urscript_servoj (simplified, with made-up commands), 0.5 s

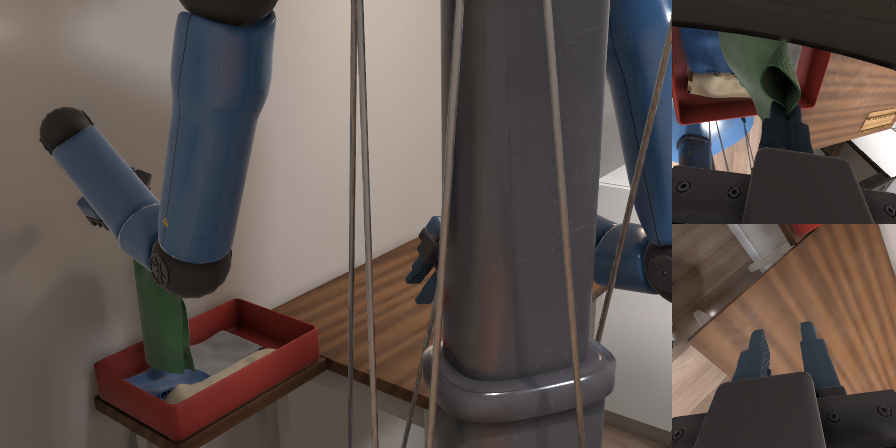R joints -17 -27 126 10 -65 -83, 368 -92 180, 48 31 -82, 85 7 53, 31. L joints 28 15 104 31 -114 18, 513 327 277, 25 -40 -88, 47 -75 47, 3. Torso joints 788. Base. Camera -725 335 702, 91 -24 -33, -27 -96 -5
right: servoj([-0.2977, -0.4700, 2.1926, 0.1678, -1.1335, -1.4548])
right: rq_move(171)
left: servoj([0.4866, 0.2692, 1.8099, 0.5346, -1.9840, 0.3156])
left: rq_move(248)
set_torso([0.788])
set_base([0.000, 0.000, 0.0000])

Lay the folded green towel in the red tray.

left: servoj([0.4811, 0.2648, 1.7974, 0.5114, -1.9718, 0.3024])
left: rq_move(255)
set_base([0.000, 0.000, 0.0002])
